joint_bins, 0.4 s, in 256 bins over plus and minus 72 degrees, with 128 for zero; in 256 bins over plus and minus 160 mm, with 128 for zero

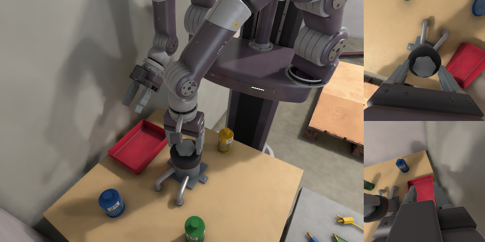R joints 8 0 39 136 0 -47 0, 419 -242 180, 78 -11 -62, -14 -99 0, 44. L joints -30 26 30 79 1 44 -139, 439 -32 135, 0 -1 -100, 20 -98 1, 74. Torso joints 614. Base. Camera 758 195 625, -57 -42 -71, -54 84 -5

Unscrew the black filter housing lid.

128 128 128 128 128 128 128 121 128 130 129 127 128 127 128 92 128 128 128 128
